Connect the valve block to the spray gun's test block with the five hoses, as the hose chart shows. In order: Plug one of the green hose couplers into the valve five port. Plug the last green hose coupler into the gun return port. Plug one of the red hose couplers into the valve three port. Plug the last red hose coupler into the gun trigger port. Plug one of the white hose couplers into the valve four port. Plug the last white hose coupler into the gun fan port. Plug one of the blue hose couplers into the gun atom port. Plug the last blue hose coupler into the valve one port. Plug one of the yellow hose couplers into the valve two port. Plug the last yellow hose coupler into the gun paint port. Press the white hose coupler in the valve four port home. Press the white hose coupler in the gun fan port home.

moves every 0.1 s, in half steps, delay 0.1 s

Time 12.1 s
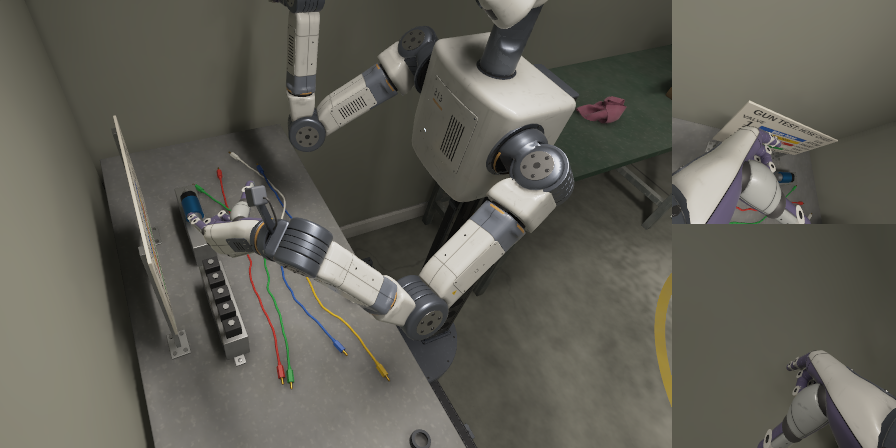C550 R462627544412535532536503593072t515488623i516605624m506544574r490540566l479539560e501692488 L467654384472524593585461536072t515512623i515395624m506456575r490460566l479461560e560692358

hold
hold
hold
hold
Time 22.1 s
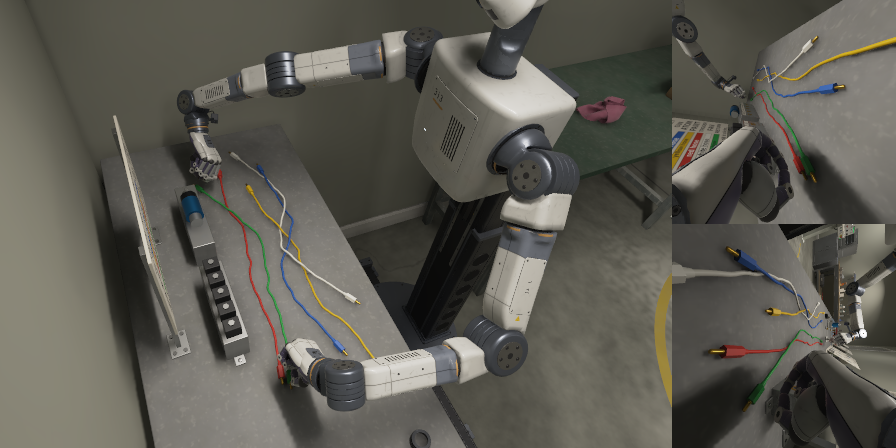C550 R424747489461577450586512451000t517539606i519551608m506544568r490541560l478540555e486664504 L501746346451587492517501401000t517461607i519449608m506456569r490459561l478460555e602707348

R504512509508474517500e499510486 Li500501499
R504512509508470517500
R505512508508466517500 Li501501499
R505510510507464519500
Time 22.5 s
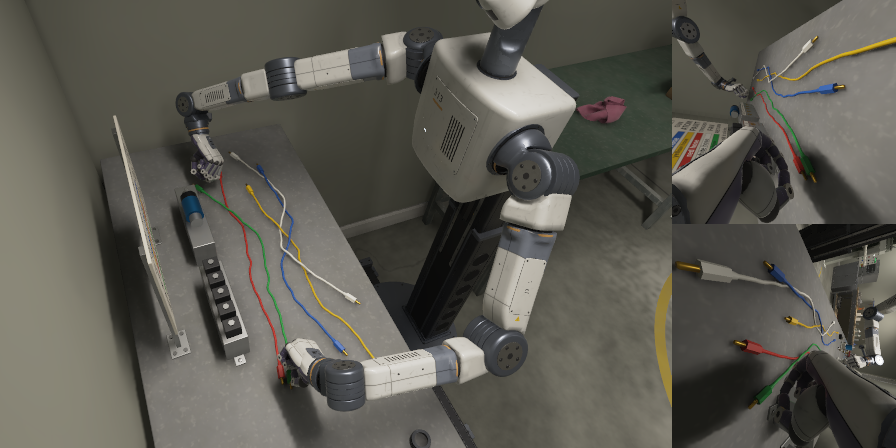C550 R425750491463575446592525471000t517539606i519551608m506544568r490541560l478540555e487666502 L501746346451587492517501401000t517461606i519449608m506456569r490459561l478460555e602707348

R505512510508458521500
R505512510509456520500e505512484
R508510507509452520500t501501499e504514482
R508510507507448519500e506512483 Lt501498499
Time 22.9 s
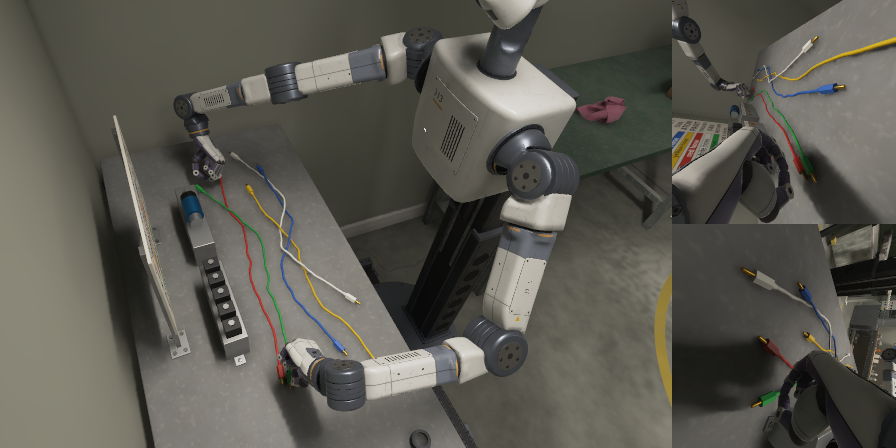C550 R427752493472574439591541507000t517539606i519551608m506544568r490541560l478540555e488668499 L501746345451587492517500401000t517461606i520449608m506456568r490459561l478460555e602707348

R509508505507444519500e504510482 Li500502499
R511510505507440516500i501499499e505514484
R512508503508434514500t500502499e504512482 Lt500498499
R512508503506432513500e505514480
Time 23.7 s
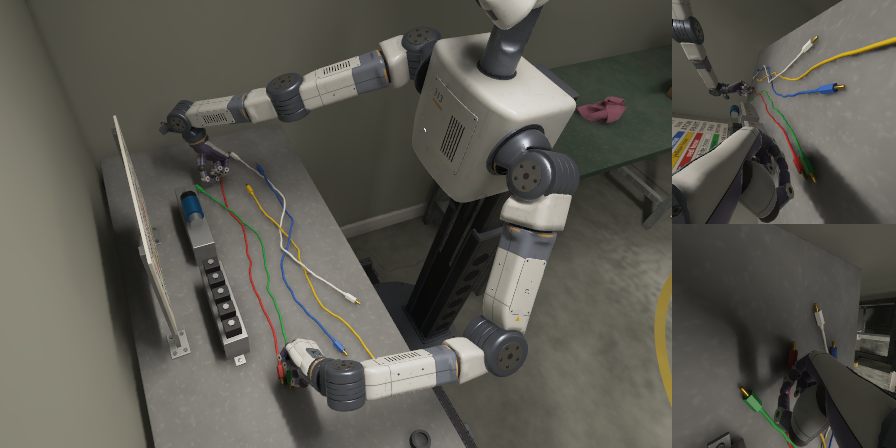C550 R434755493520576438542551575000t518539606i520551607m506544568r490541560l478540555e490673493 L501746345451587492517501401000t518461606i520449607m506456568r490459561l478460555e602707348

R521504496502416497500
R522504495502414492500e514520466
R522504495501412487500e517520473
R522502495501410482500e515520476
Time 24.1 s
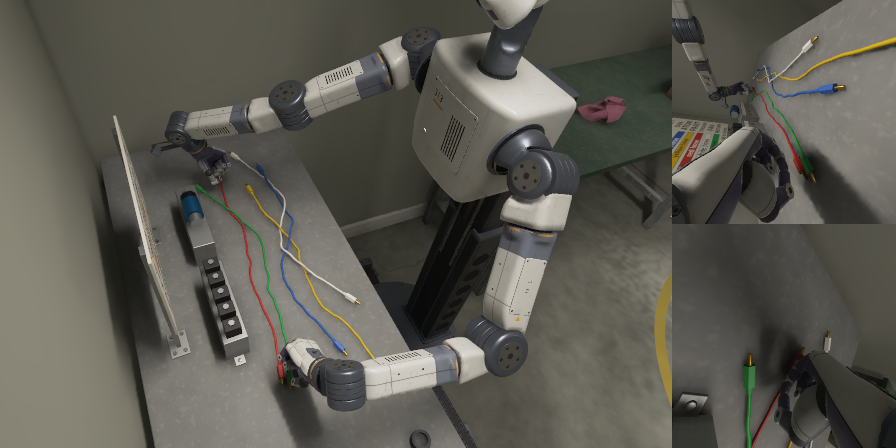C550 R440755494560574468487549586000t518539606i520551607m506544568r490541560l478540555e492676487 L501746345451587492517500401000t518461606i520449607m506456568r490459561l478460555e602707348

R523498493500410477500t501505497i501495497r500500501l500500501e515518472
R523494493503410472500t502513492i503488492r500500501l501500500e515520472
R520492494504410467500t503520486i504482485m500500498r500501499l500500499
R519490493507410462500t503521485i504482485m500500497r500501497l500501498
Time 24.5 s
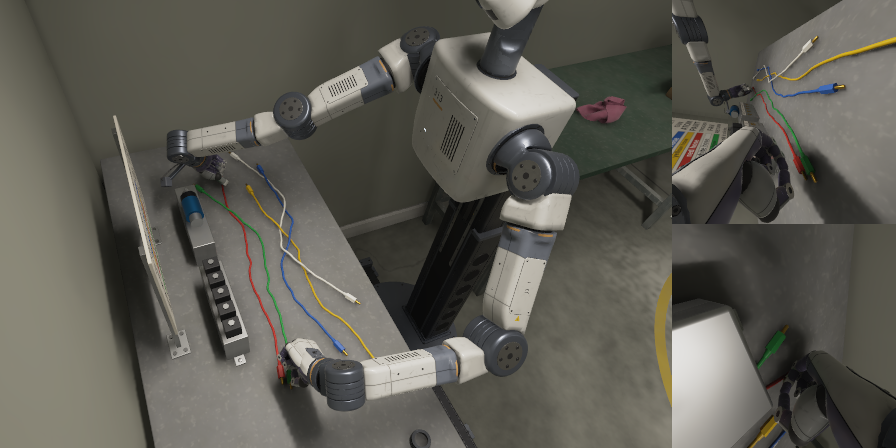C550 R445754494579561509451553569000t517540606i519550607m506544568r490541561l479540555e496680481 L501746346451587492517500401000t518461606i520449607m506456568r490459561l478460555e602707348

R515486490507412458500t504521486l500501498
R512484488510414452500m500501497r500501497l500501498
R508482486512414449500t503518487i504484487m500500497l500501498e520518475
R505480484514416446500t502514490i503487491m500500497r500501498l500501498e527524472
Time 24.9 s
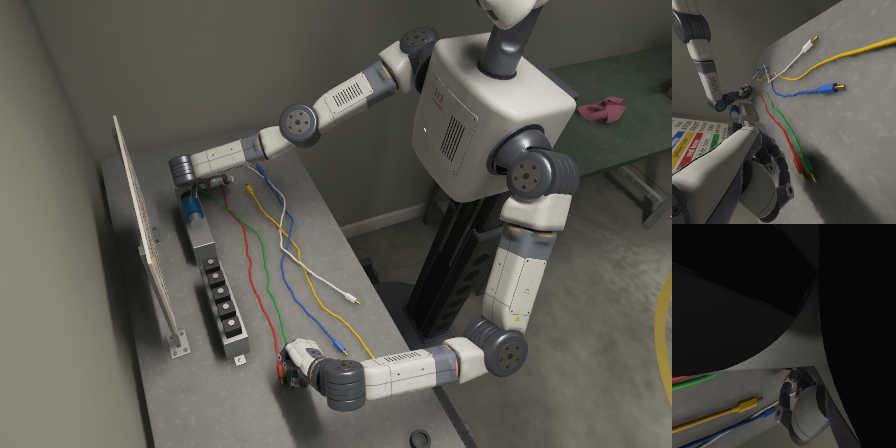C550 R447749494571533562437569537000t517541606i519550607m506544564r490543557l478542552e499682476 L501746346451587492517500401000t518461606i520449607m506456568r490459561l478460555e602707348

R500480484521418443500t502509493i502492494m500501497r500501498l500501498e529526471
R489478495529422445500t501504496i501496497m500501497r499501498l500501498e527526479
R476492509538422448500t500499499i500501500r499501498e532540489
R445502551551426466500m500500502r499500500l501499501e539564517
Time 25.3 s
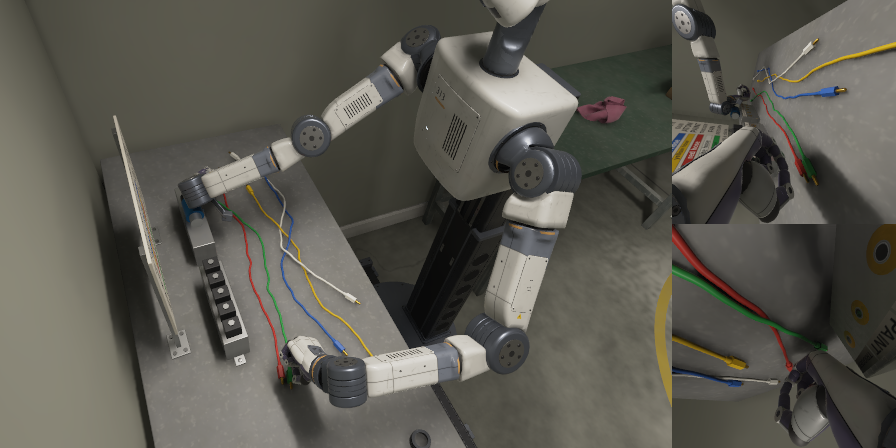C550 R441738498526493596449584520000t517539605i519551607m506545560r489544555l478543550e504687472 L503744347450586492517500401000t518461606i520449607m506456568r490459561l478460555e602707348

R412502610560434497500m500500504r500499503l501498503e545590558
R478506494501498498500m500499506r500498504l501498504
Rr500498504
Rm500499503r500499502l501499502
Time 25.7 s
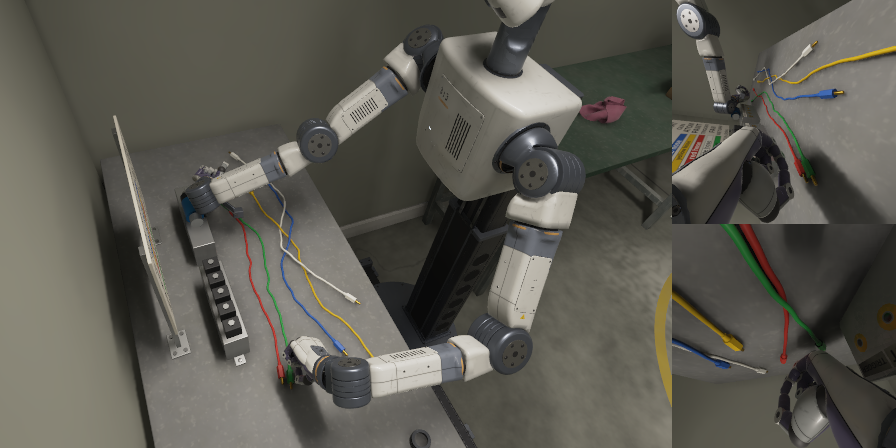C550 R442739498525492596450584520000t517539605i519552607m506544566r490542559l478541553e506690472 L503745346450586492517500401000t518461606i520449607m506456568r490459561l478460555e602707348

Rm500500502r500500501
Rt501501500i501499500r500500501
R484510495501500498500
R488506497t500502500m500500501l500500501
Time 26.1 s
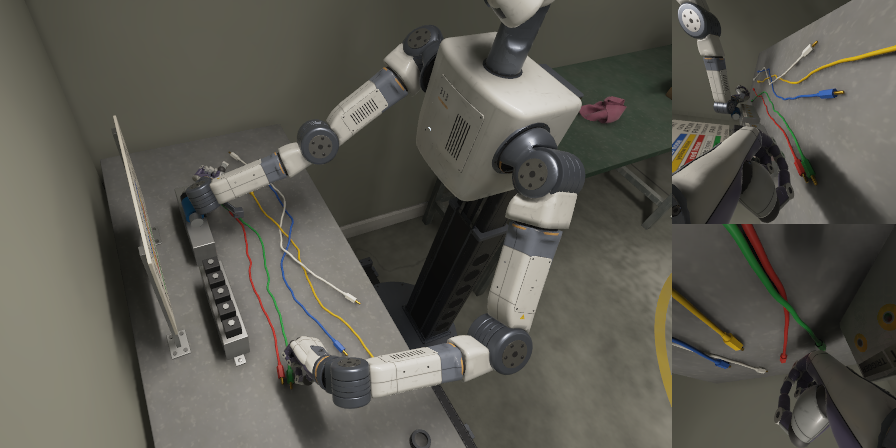C550 R442739498525492596450584521000t518539605i520552607m506544567r490541560l479540554e507690472 L503745346450586492517500401000t518461606i520449607m506456568r490459561l478460555e602707348

R494502499i500498499
R497496501
hold
R496506500498498499500 L496504500
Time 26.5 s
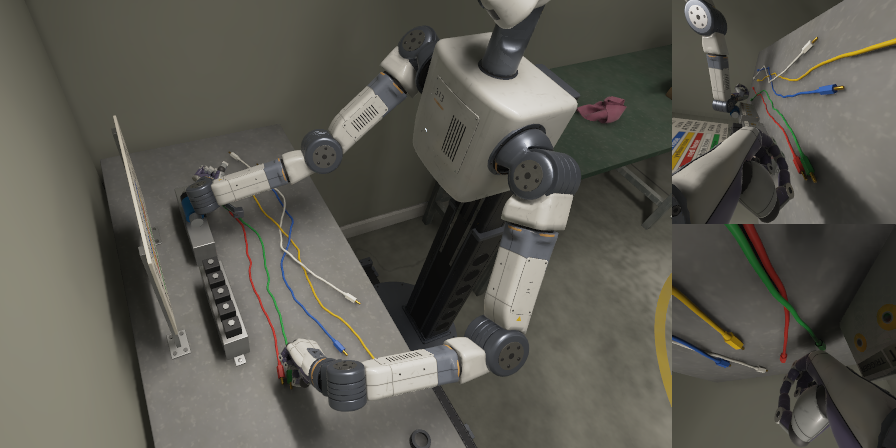C550 R442738498525491596451585521000t517539606i520551607m506544568r490541560l478540555e512696470 L501746345451587492517501401000t518461606i520449607m506456568r490459561l478460555e602707348

R503506502492492498500t501502499 L491512499
R513504506487484494500e558554500 L482524499500498500500
R519498507483476494500e579568506 L477532495
R519494507478472494500e576564514 L480532495499498502500
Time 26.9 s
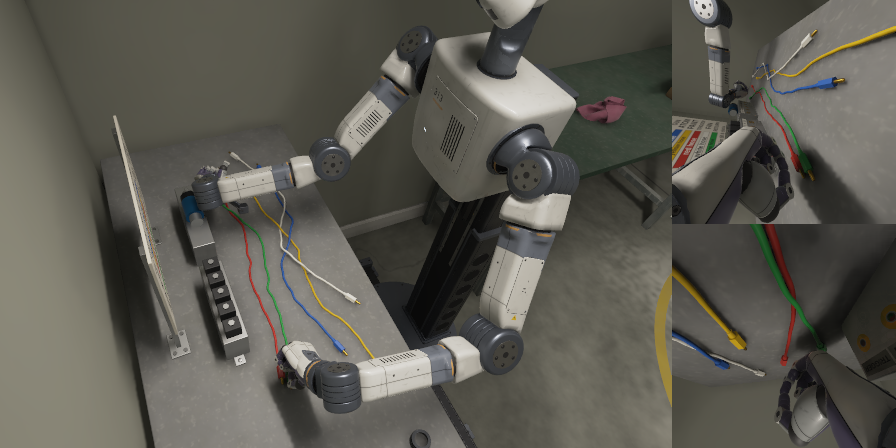C550 R443739499515499599452587508000t517540606i520551607m506544568r490541560l478540555e522704470 L498750345451587492518501402000t518461606i520449607m506456568r490459561l478460555e599707349

R521494508476472493500e568554518 L488530497
R520494510476472493500e558546524 L496532500
R515496509476472493500e547536531 L500526500
R508498510476472493500e536530536 L504522500
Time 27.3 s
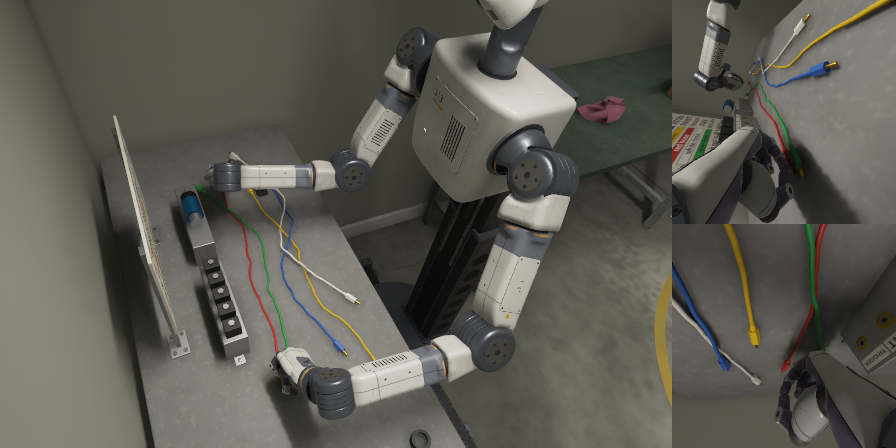C550 R446739501495516599457589483000t517540606i520551607m506544568r490541560l478540555e534714475 L497756345450586491518500402000t518461606i520449607m506456568r490459561l478460555e597709351

R497500505478472494500e520522540 L508518502
R488502500475472494500e507516542 L512514503
R483504497475472494500e497512543 L521508504
R483506497476472493500e495510544 L528506503
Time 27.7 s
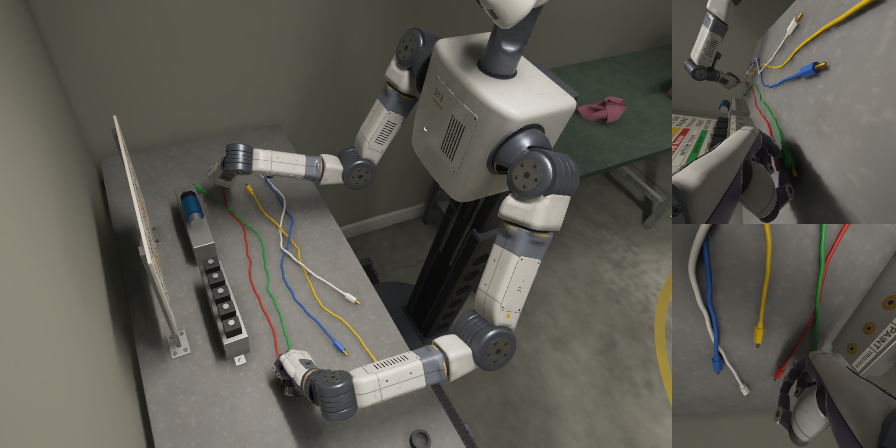C550 R444740500476533591467586460000t517540606i520551607m506544568r490541560l478540555e537718484 L499759345450586491518500402000t518461606i520449607m506456568r490459561l478460555e599709352

R484506495476472493500e492508547 L532506505
R484506495476472493500e491506549 L527500505
R484506495476472493500e489504552 L517488503i500501499
R483504497476472493500e487502553 L504480500
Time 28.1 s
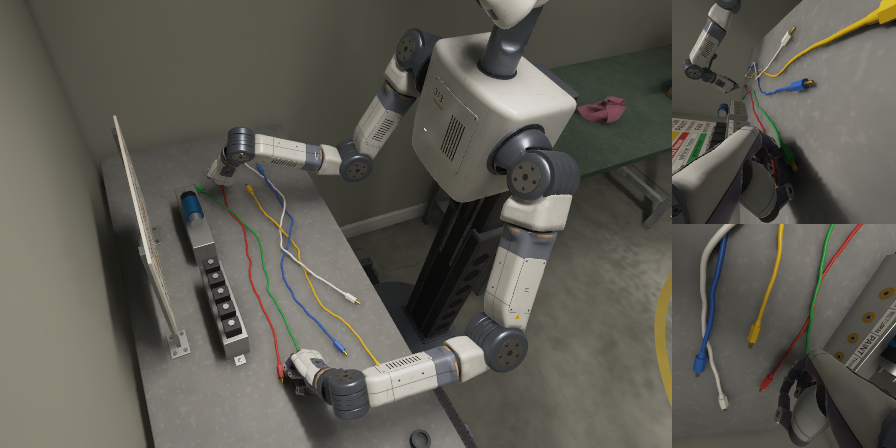C550 R440741499461549578482579441000t517540606i520551607m506544568r490541560l478540555e535719493 L505758346450586491518500402000t518461606i520449607m506456568r490459561l478460555e606710351

R483506497474472493500e486498554 L497482501500498500500t500502500i500496500m500500501r500500501l501500501
R483506497474470493500e485496556 L497488501498494499500t500508501i499488501m500500502r500500502l500500502
R486506496476470493500e485494556 L500492500498490499500t500512501i498484501m500500506r499499504
R486506496476472493500e482492552 L502492501500484500500t500511501l500500502
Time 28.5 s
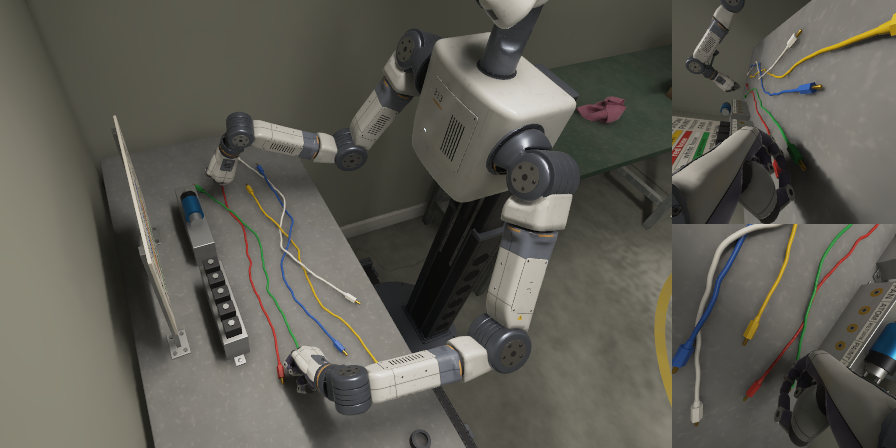C550 R436743497449563558500568427000t517540606i520551607m506544568r490541560l478540555e532718505 L504755346451586488522499402005t518467607i519439608m506456571r490459563l478460556e607710351

R486506496475472492500 L503492499500480500500i498494500r500500502l500500502
R484506495474472493500 L500492500500480500500t500502499r500501501
R484506495474472493500 L498492499499480502500l500500501
R484506495476472493500 L499494502497480501500r500501501
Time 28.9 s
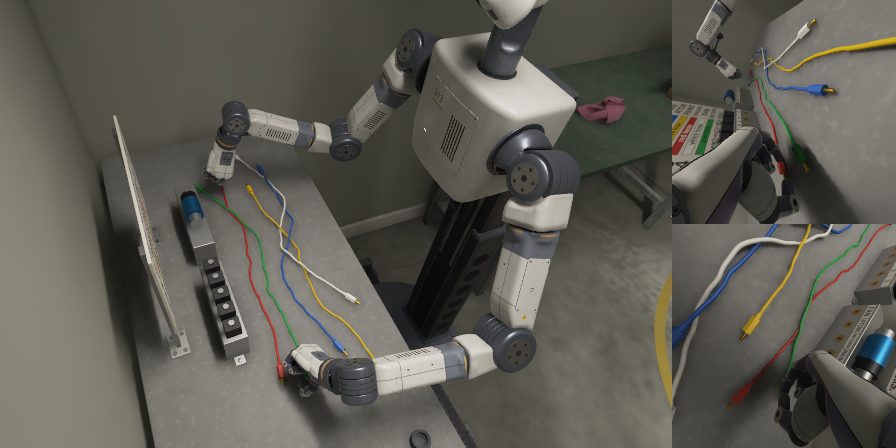C550 R433745495443574535519553418000t517540606i520551607m506544568r490541560l478540555e528716511 L505754346453586482536499407014t518473606i517433608m506456574r490459565l478460558e610711353

R483506497476470493500 L501492503497478501500
R484508495476470493500 L501492503500478500500l501501501
R483508497475472494500 L502494501500478500500
R484508495475472494500 L500494500499480502500
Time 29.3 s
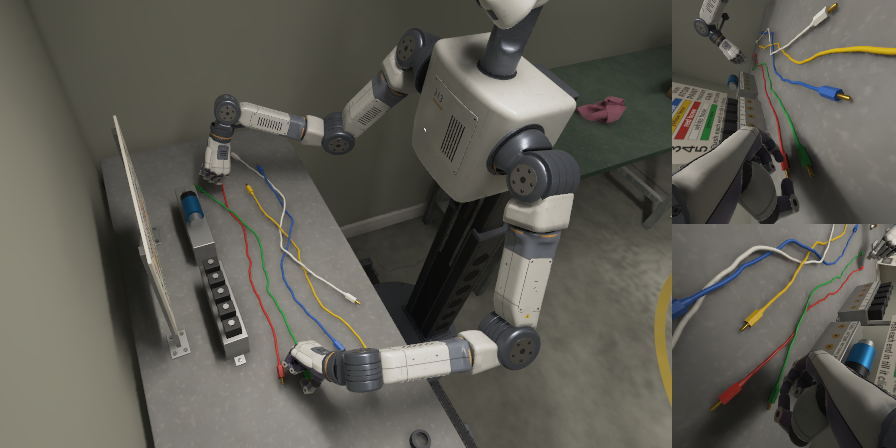C550 R430746493442581510539538416000t517540606i520551607m506544568r490541560l478540555e523713514 L505752346457586474550498413014t518473606i517433608m506456574r490460566l479461559e613713355

R484508495475472492500 L501494503499480502500
R484508492475470492500 L499494502497480501500
R483508494476470493500 L501494503497478501500
R482508496476472493500 L500494500499478502500
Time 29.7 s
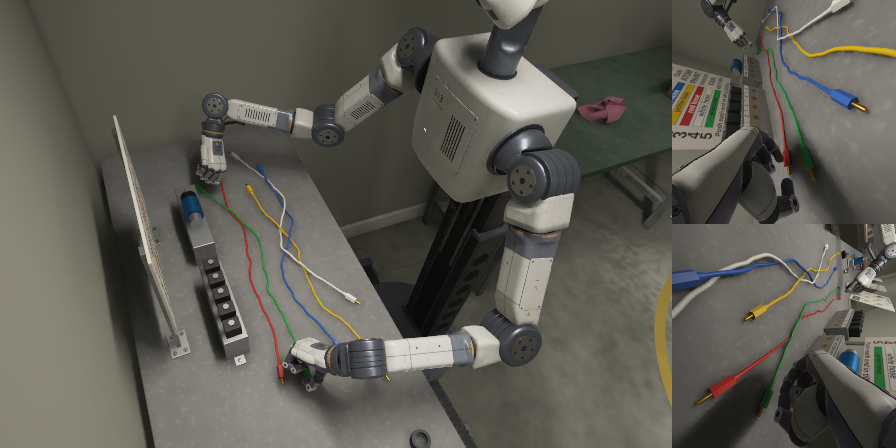C550 R426748490447583484558521421000t517540606i520551607m506544568r490541560l478540555e515707515 L505751346461585466562498422014t518473606i517433608m506456574r490460566l479461559e616715358

R482508496476472493500 L502494501500478500500
R483510494476472493500 L501494503498480499500
R484510495480476495500 L501496503497484501500
R486508496484482495500 L501496503499486502500
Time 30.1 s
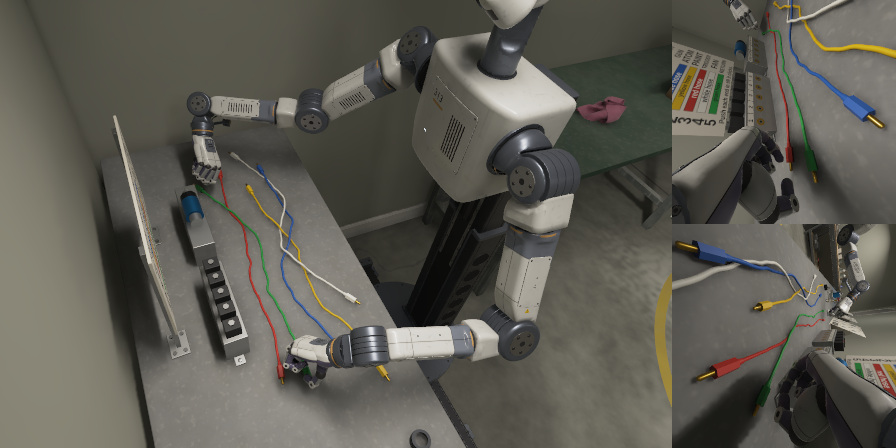C550 R423750488457581460573505431000t517540606i520551607m506544568r490541560l478540555e502694515 L505750346465585460573497431014t518473606i517433608m506456574r490460566l479461559e616717362

R490506497490486497500 L502498501499486502500
R498502496494492499500 L502496501499482502500
R501502498e478458498 L501496503499482502500
Re489480498 L501496503498488499500
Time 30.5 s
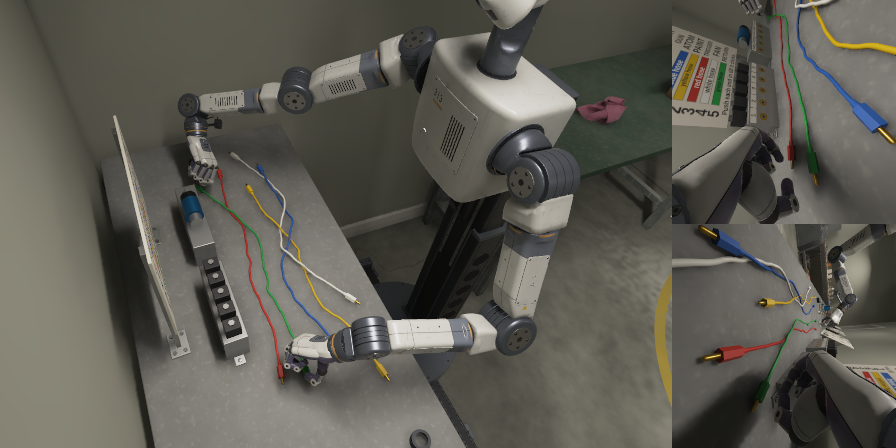C550 R422751488460579453577501436000t517540606i520551607m506544568r490541560l478540555e493680515 L506749346469585456580498440014t518473606i517433608m506456574r490460566l479461559e617719366

hold
hold
hold
hold
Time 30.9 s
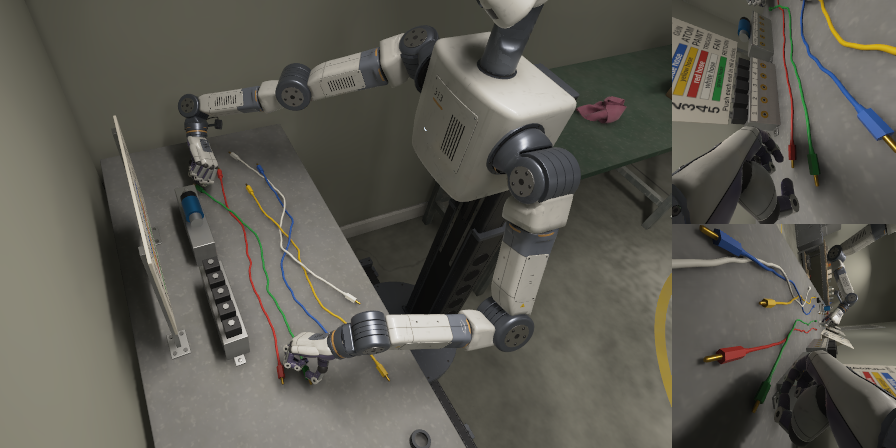C550 R422750488460579454577501436000t517540606i520551607m506544568r490541560l478540555e493679515 L506749346471584455581497442014t518473606i517433608m506456574r490460566l479461559e616719367

hold
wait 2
R500502504501502498500
R499502509502504497500e502504504
R498502515506508494500e504508505
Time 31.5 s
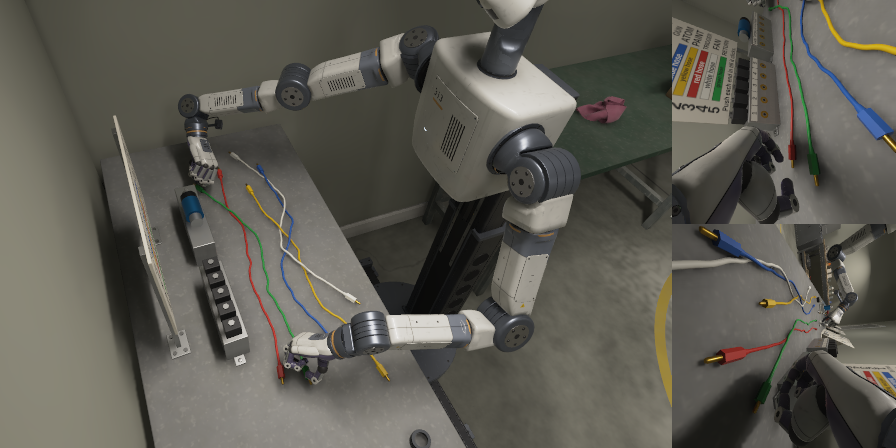C550 R422751488461580455576501435000t517540606i520551607m506544568r490541560l478540555e493679515 L506749346471584455581497442014t518473606i517433608m506456574r490460566l479461559e616719367

R499504521507510492500e506510506
R499506525508512491500e508506510
R499508528508516491500e507510511
R498506534511518490500e509512512
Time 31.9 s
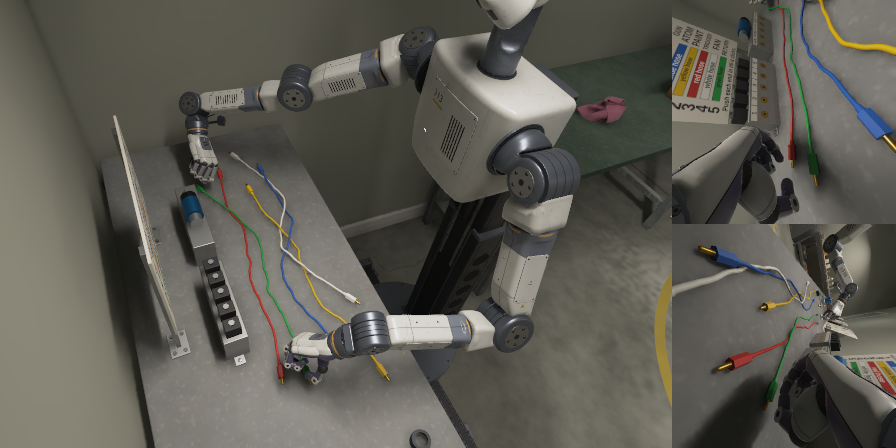C550 R422752494462585463570500429000t517540606i520551607m506544568r490541560l478540555e494681517 L506749346471584455581497442014t518473606i517433608m506456574r490460566l479461559e616719367

R499506537512522488500e510516515 L500500500
R498508541514524485500e512514514
R499506544514526485500e511516516
R500504547514528485500e515518518
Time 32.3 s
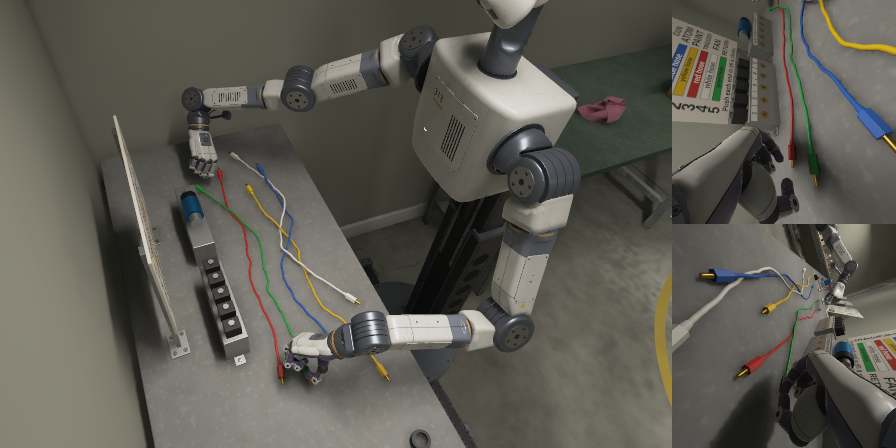C550 R422754502466591477557501418000t517540606i520551607m506544568r490541560l478540555e496684520 L506749346471584455581497442014t518473606i517433608m506456574r490460566l479461559e616720367

R500502549515532483500e517516518
R504502551515534483500e517518522
R504500551517536484500e520520524
R505498553518540483500e522520525
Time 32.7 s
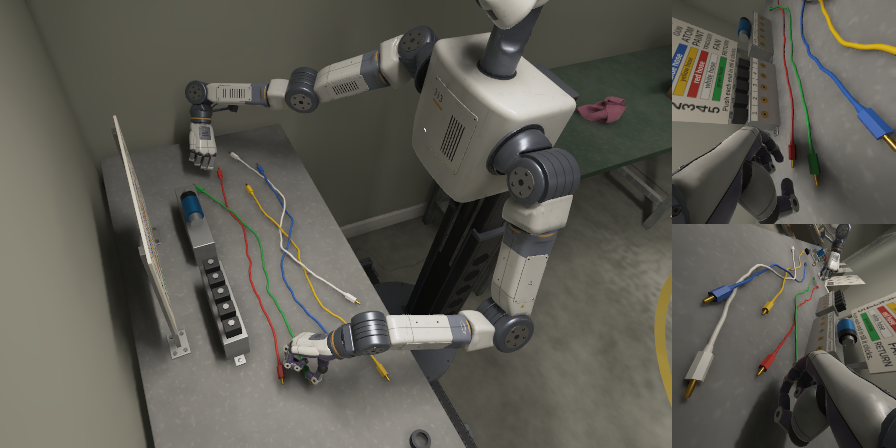C550 R422754514473596495536505407000t517540606i520551607m506544568r490541560l478540555e499687524 L506749346471584455581497442014t518473606i517433608m506456574r490460566l479461559e616720367

R507496551518542483500e523518523
R509494550517544484500e525520529
R510490548516546486500e526520530
R510488546514548485500e527516528
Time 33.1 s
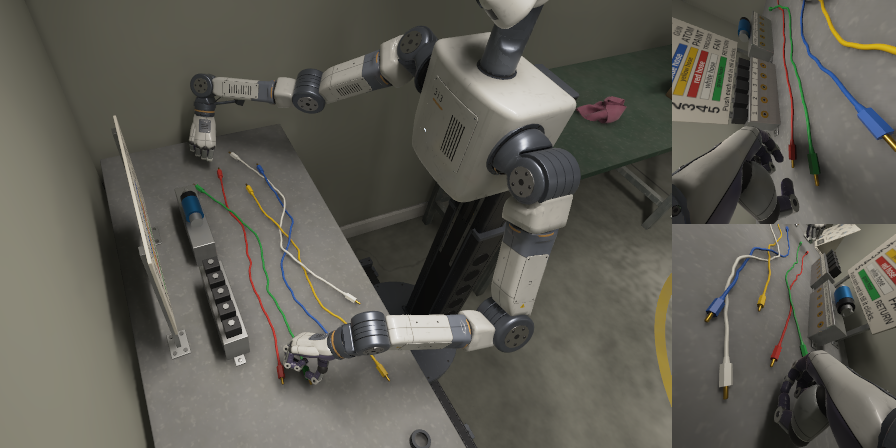C550 R425753525486598513507514401000t517540606i520551607m506544568r490541560l478540555e504691530 L506749346471584455581497442014t518473606i517433608m506456574r490460566l479461559e616719367

R512486542513550487500e527516533
R512484538512550488500e530516535
R514482532511552490500e531516533
R517480527511554490500e531514533
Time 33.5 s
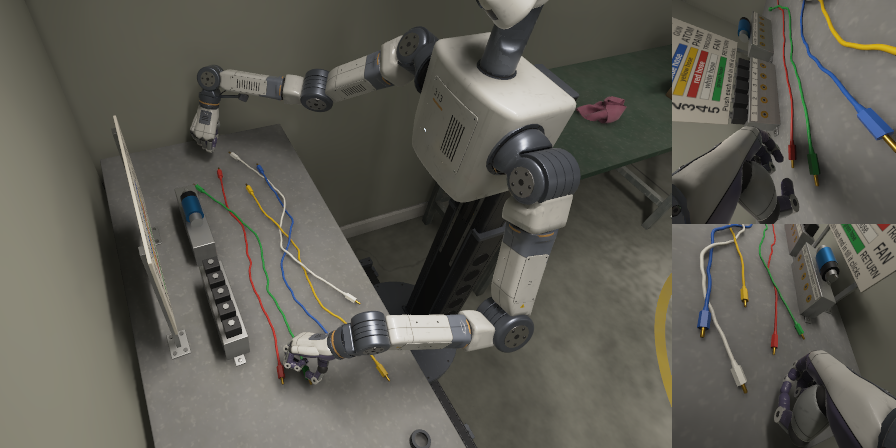C550 R428749533501597524473523407000t517540606i520551607m506544568r490541560l478540555e510694537 L506749346471584455581497442014t518473606i517433608m506456574r490460566l479461559e616720367

R515482521511554493500e533510534
R508486517510556499500e532510531
R496494514509560508500e533510530
R484502511508560517500e533510527
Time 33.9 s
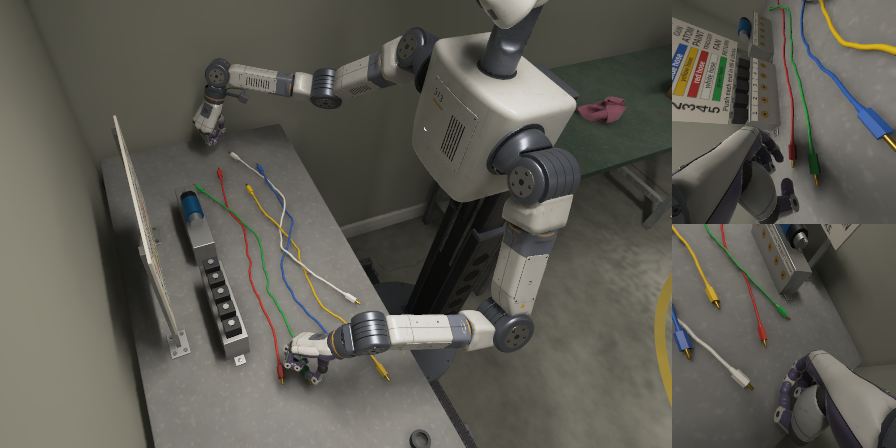C550 R429747538513595528434529431000t517540606i520551607m506544568r490541560l478540555e517697543 L506749346471584455581497442014t518473606i517433608m506456574r490460566l479461559e616719367

R476502504504560524500e532510524
R474500496498556529500e532510524
R474494489492552533500e534508525
R477490479486546534500e534508525
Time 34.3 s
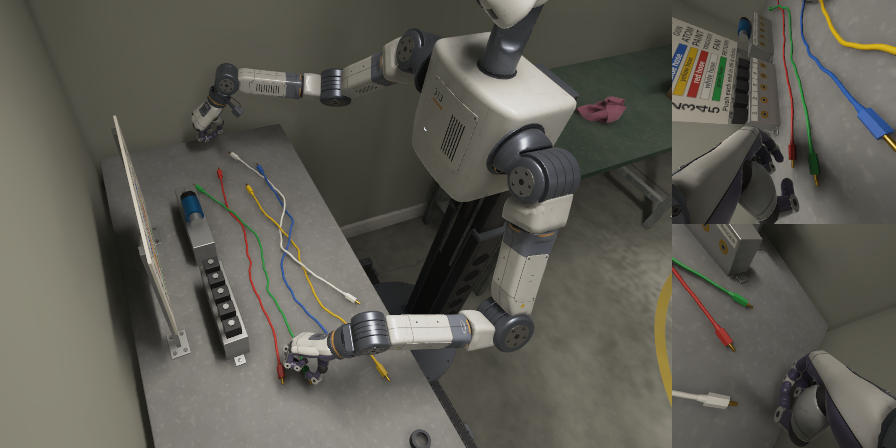C550 R424746537505597524410515458000t517540606i520551607m506544568r490541560l478540555e523698549 L506749346471584455581497442014t518473606i517433608m506456574r490460566l479461559e616719367

R479486469478542536500e534506525
R481484458472536539500e534506525
R470486456474524543500e527508514
R453496462487506548500e515514495
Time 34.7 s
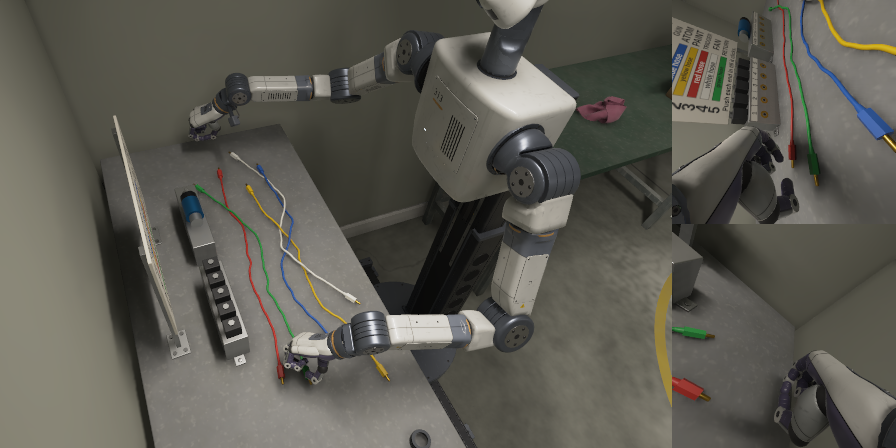C550 R418743529482598508403484482000t517540606i520551607m506544568r490541560l478540555e529700553 L506749346471584455581497442014t518473606i517433608m506456574r490460566l479461559e616720367

R439504473504490551500e502518478
R441508474515480552500e495520469
R450508467519476549500e495522466
R463506457520472547500e494522464
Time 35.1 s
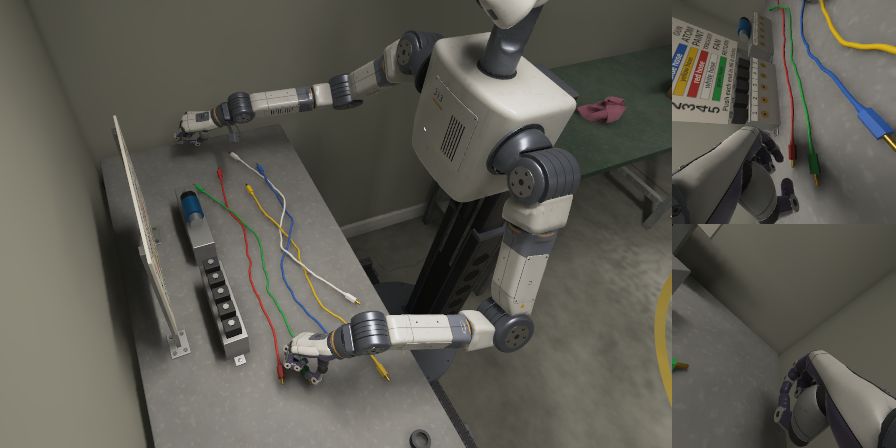C550 R404744521444583510420450466000t517540606i520551607m506544568r490541560l478540555e529703548 L506749346471584455581497442014t518473606i517433608m506456574r490460566l479461559e616719367

R475506445520468545500
R487508433521464543500
R497510423517462541500
R506504413517458538500e490514466
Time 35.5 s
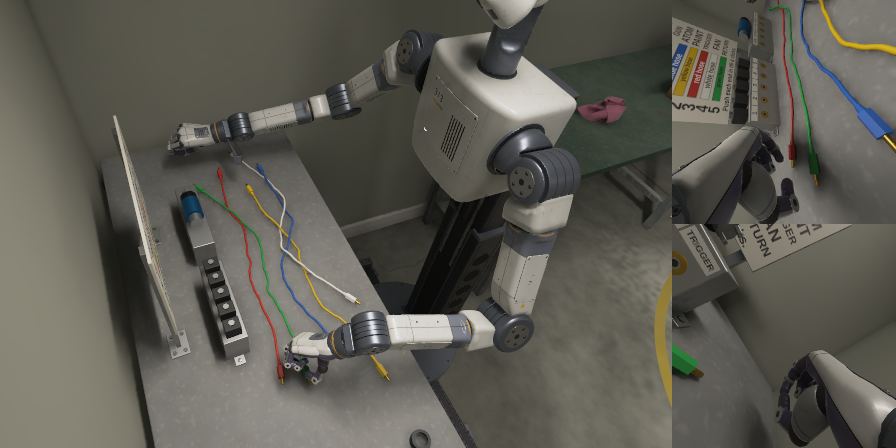C550 R401744508423564504445437444000t517540606i520551607m506544568r490541560l478540555e527707541 L506749346471584455581497442014t518473606i517433608m506456574r490460566l479461559e616719367

R508480395518450539500e477500472
R505440377520438540500e454476486
R502412377524434538500e440454503
R512414392526434530500e437442511
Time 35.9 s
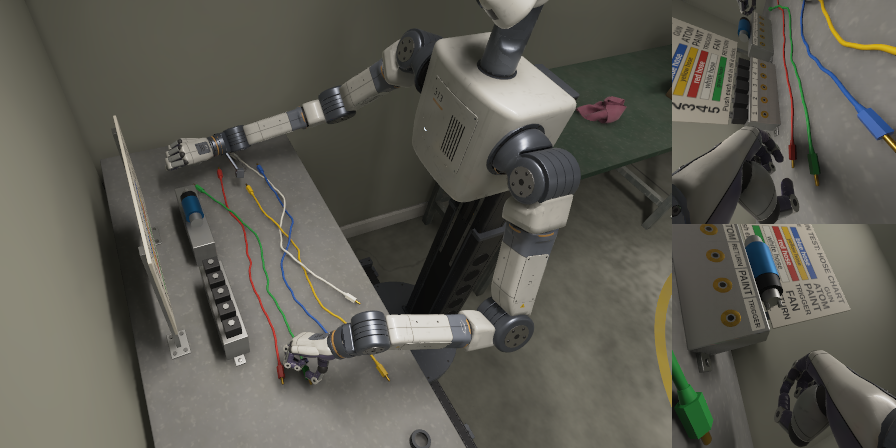C550 R403731481412540473497440420000t517540606i520551607m506544568r490541560l478540555e520703537 L506749346471584455581497442014t518473606i517433608m506456574r490460566l479461559e616719367

R524432414528436524500e442440514
R533450438531438519500e447438514
R538468460532442513500
R539482479534448506500
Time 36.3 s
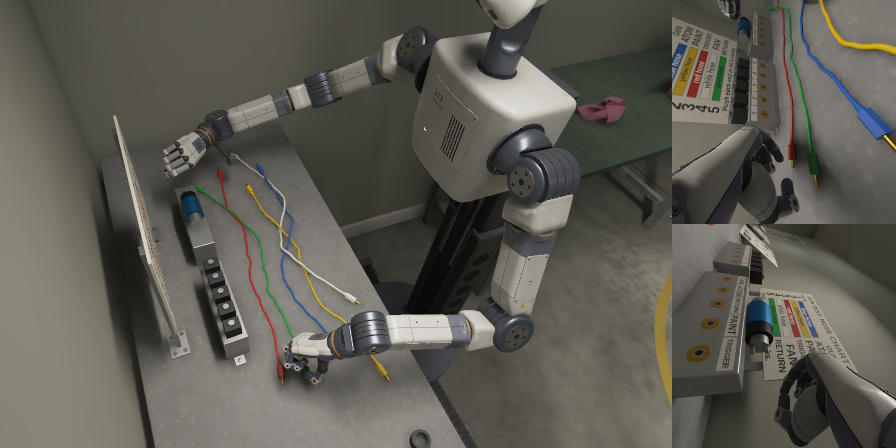C550 R409723468422537449535458416000t517540606i520551607m506544568r490541560l478540555e509691540 L506749346471584455581497442014t518473606i517433608m506456574r490460566l479461559e616719367

R539494498534454502500
R538502514535458500500
R537506527534464497500
R532508536534470495500
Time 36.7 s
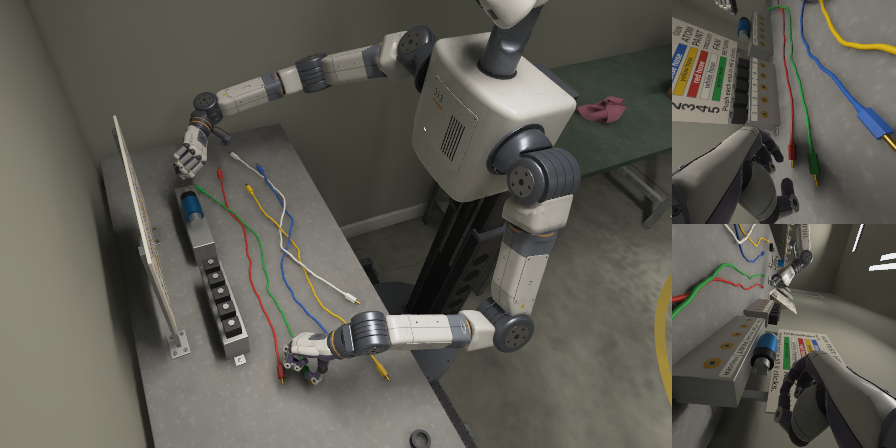C550 R418724469439550439560479423000t517540606i520551607m506544568r490541560l478540555e504682543 L506749346471584455581497442014t518473606i517433608m506456574r490460566l479461559e616719367

R528508543532474494500
R525510548533476492500e486456512
R522510549529480492500e487460511
R519508549526486492500
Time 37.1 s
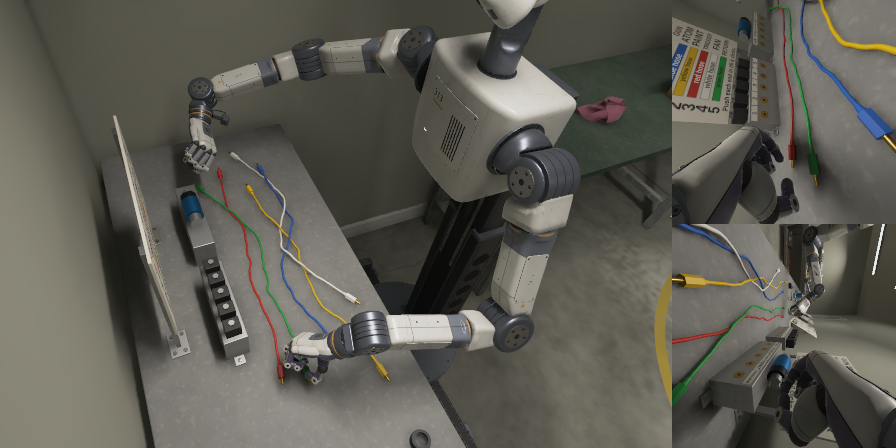C550 R424726479452566443572492431000t517540606i520551607m506544568r490541560l478540555e501673546 L506749346471584455581497442014t518473606i517433608m506456574r490460566l479461559e616719367

R518506544523488493500
R516504540520490494500
R512504533516492493500
R508504526512494496500
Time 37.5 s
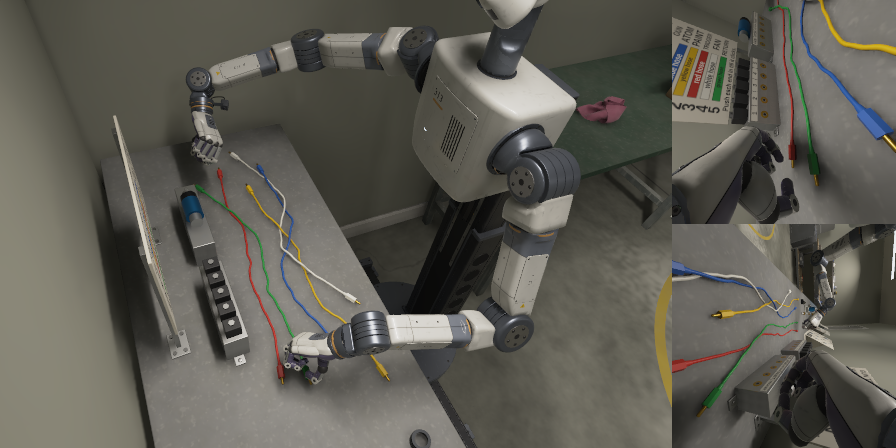C550 R428728488459576450576499435000t517540606i520551607m506544568r490541560l478540555e501669548 L506749346471584455581497442014t518473606i517433608m506456574r490460566l479461559e616719367

R506502518509496496500
R503500511
R501500505
hold
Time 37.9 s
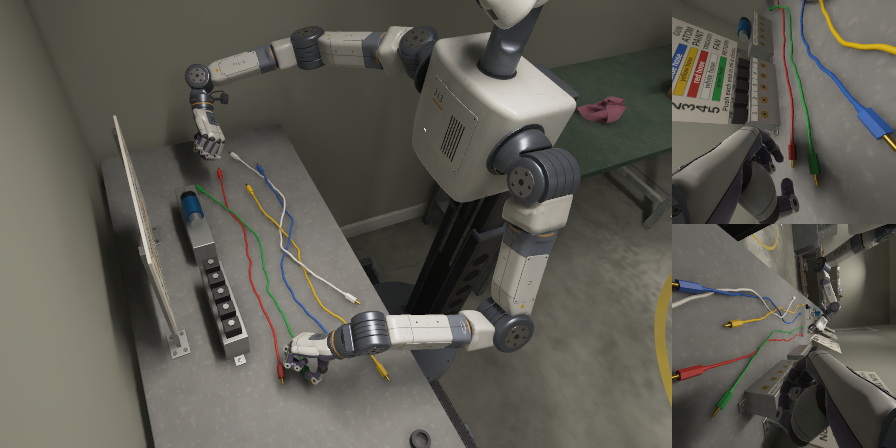C550 R429728491461579452578500437000t517540606i520551607m506544568r490541560l478540555e501668548 L506749346471584455581497442014t518473606i517433608m506456574r490460566l479461559e616719367

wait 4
R499500497
hold
hold
hold
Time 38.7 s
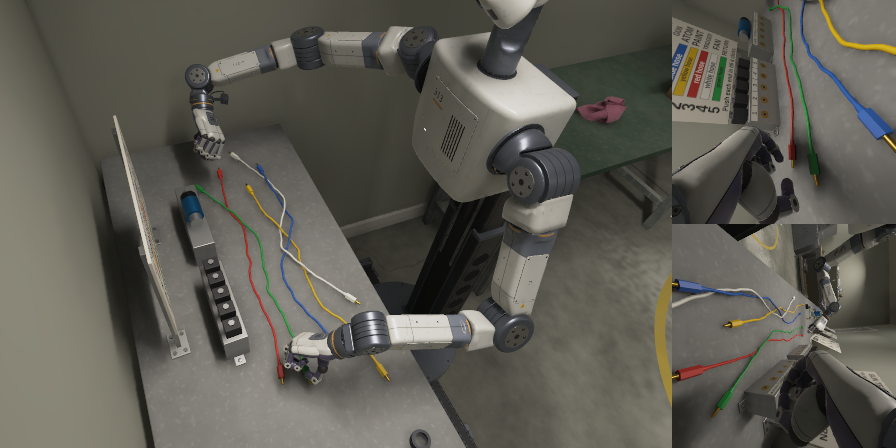C550 R429728490461579452578500437000t517540606i520551607m506544568r490541560l478540555e500668548 L506749346471584455581497442014t518473606i517433608m506456574r490460566l479461559e616719367

R493518496
R487536494
R483546490
R482546491
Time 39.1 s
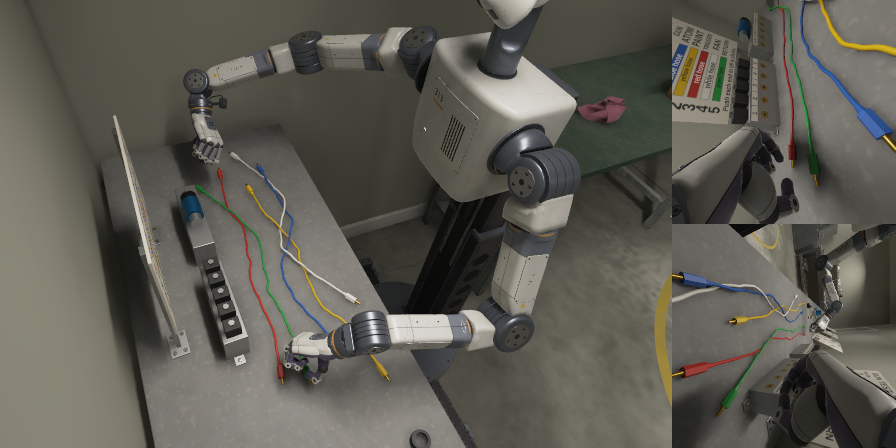C550 R426734489461579452577500437000t517540606i520551607m506544568r490541560l478540555e498671543 L506749346471584455581497442014t518473606i517433608m506456574r490460566l479461559e616719367

R482546491
R483546494
R481546493
R482544491
